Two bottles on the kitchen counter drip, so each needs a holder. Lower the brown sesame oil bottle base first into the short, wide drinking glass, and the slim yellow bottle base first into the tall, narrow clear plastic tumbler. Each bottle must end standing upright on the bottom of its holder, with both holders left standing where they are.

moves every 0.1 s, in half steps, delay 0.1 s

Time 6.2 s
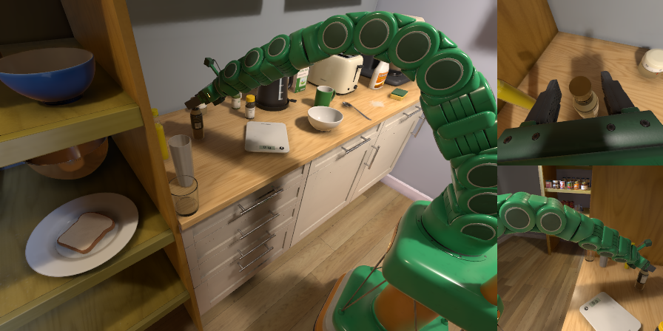C540 R454605466423555531537500593059e558534418

R500498500
hold
hold
hold
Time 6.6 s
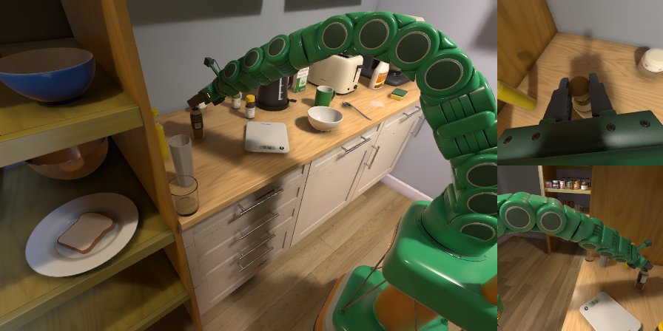C540 R454605466423556531537500593028e558534418

hold
R503478497500498500500
R506458489500496500500
R523448465501488501500
R543450441500478500500
R553456421499474499500e586460513
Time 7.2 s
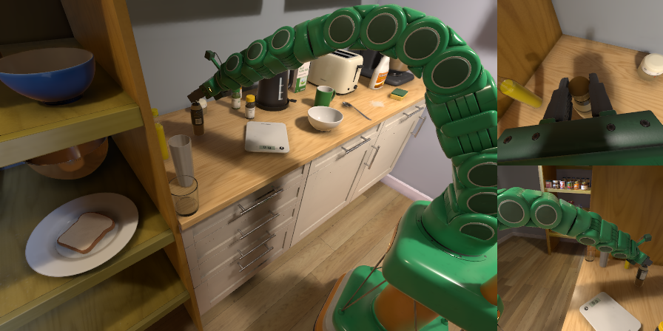C540 R456598462421555528533499594028e562528417

R556460413500472500500e587466512
R559462407500468500500e583468507
R557458412499468499500
R554462412499470499500
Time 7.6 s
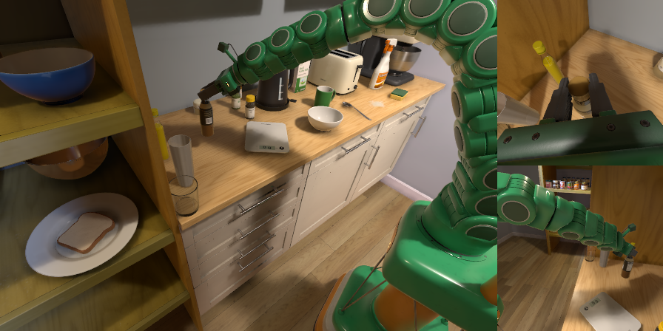C540 R468588444417555511513499599028e581520419

R549460408500470500500
R539466401500468500500
R527470396499468499500
R508478391499468499500
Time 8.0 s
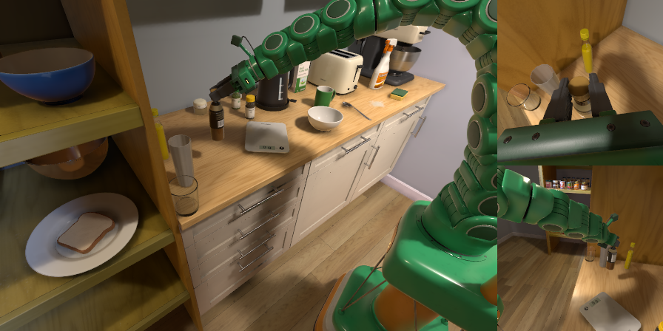C540 R478580424417555493490499600028e594514417

R494482391499468499500
R477488393500470500500
R464494397500474500500
R453500399499476501500
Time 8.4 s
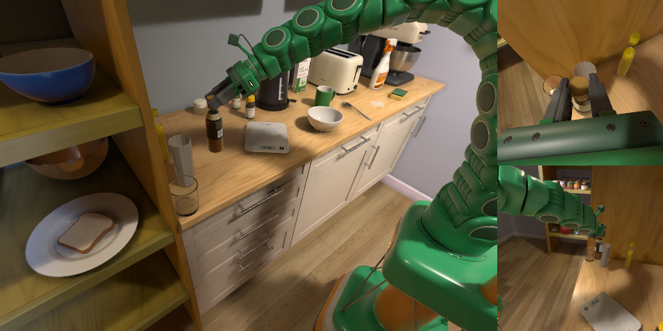C540 R477576401421556474468499595028e592512412

R446502406499478501500
R444504410500480500500
R452504416500480500500
R463500436499486501500
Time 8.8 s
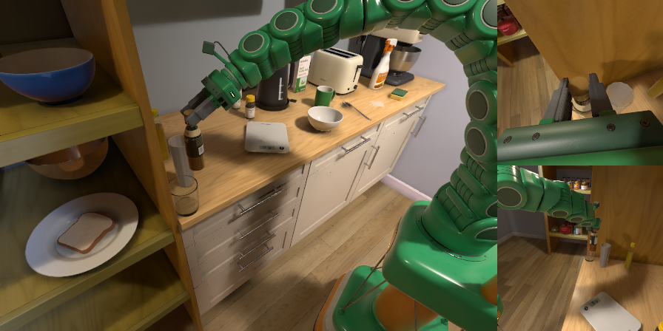C540 R466576380427556461453500588028e578514404

R473500457499490501500
R487502477
R497500494
hold
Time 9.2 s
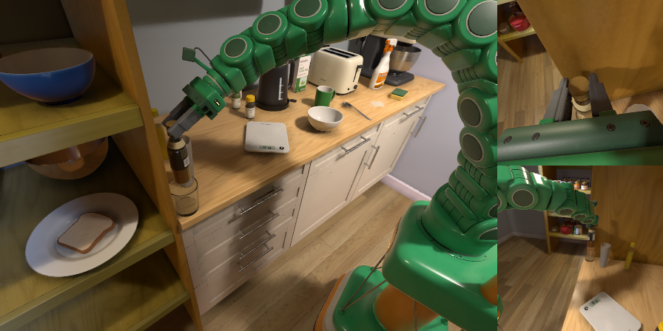C540 R460577370430556455446500584028e571516399

hold
R500516497
R500534497
R500546497
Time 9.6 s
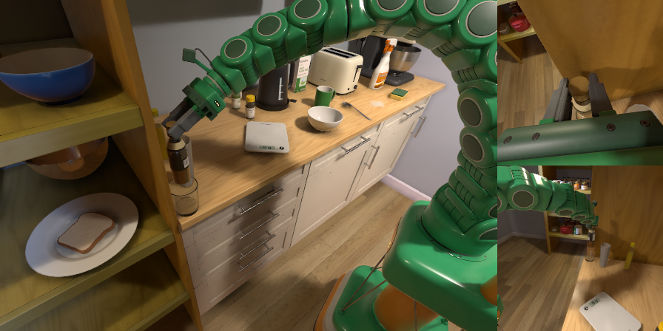C540 R460578370430555455446500584028e570517400

R500550500
R500562503e491546522
R500568503
R500558500
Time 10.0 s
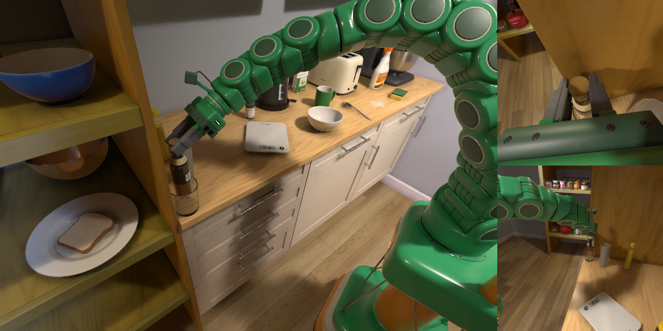C540 R459590370430555455446500584028e568525403

R501538501
R501526501
R501520501
hold
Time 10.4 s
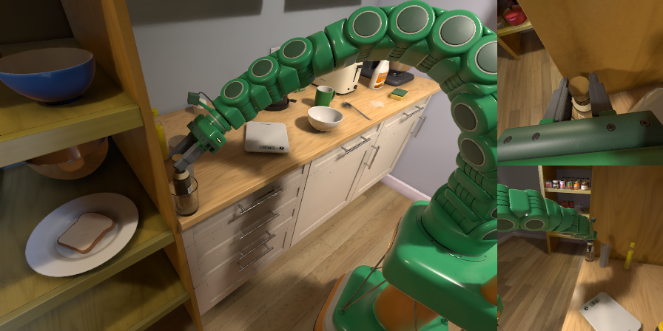C540 R460600369430555455446500584028e567532406

R500502500
hold
hold
R500504500500500500532
hold
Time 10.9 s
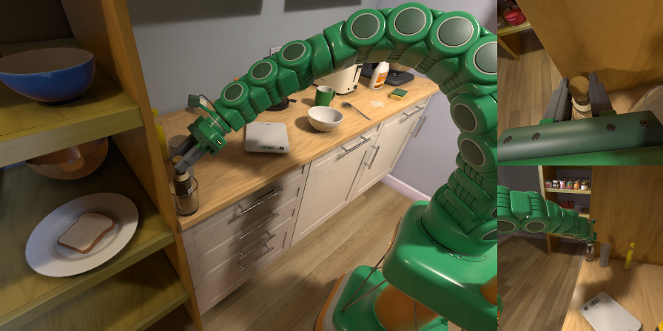C540 R459601370430555455446500584028e567533406

hold
hold
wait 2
R503498500
R512484508
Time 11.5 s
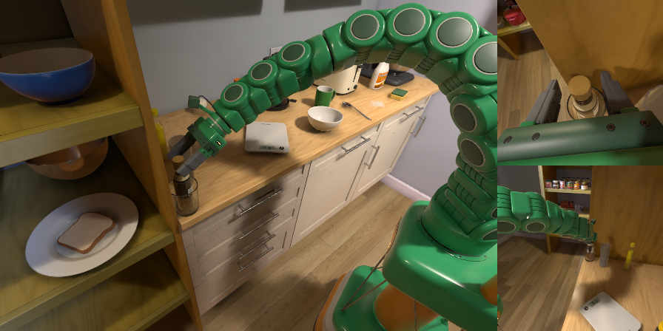C540 R459602369430555455446500584060e567533406

R525468518
R531450534500504500500
R528440548500510500497
R502448564500520500500
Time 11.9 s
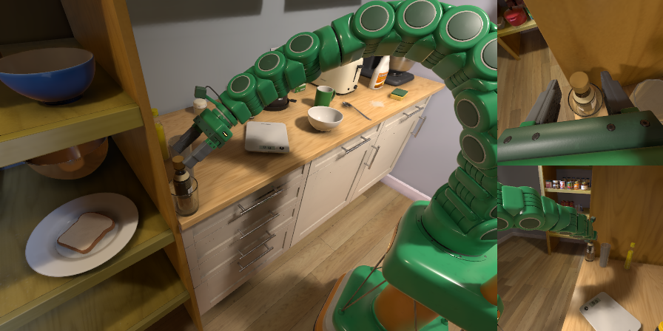C540 R464595374429555456447500585060e572528408

R470466574500530500500
R454476580500536500500
R454484580500536500500
R453490582501536501500
